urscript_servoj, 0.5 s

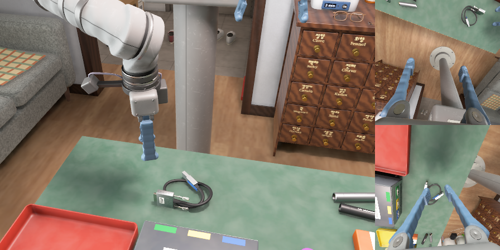R joints 87 13 -96 71 -120 103 -83, 587 -29 144, -6 -1 -100, -94 -33 6, 40. L joints 104 54 -78 130 -114 127 -140, 361 206 350, 0 0 -100, 10 -100 0, 124. Camera 1109 127 621, -78 -11 -62, -14 99 0
servoj([1.5199, 0.2228, -1.6739, 1.2383, -2.0890, 1.7929, -1.4505]) # right
rq_move(172) # right
servoj([1.8125, 0.9365, -1.3666, 2.2679, -1.9876, 2.2220, -2.4512]) # left
rq_move(0) # left

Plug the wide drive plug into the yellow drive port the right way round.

servoj([1.4230, 0.0549, -1.6324, 0.9192, -2.1416, 1.7731, -1.2026]) # right
servoj([1.8119, 0.9373, -1.3659, 2.2680, -1.9869, 2.2211, -2.4511]) # left
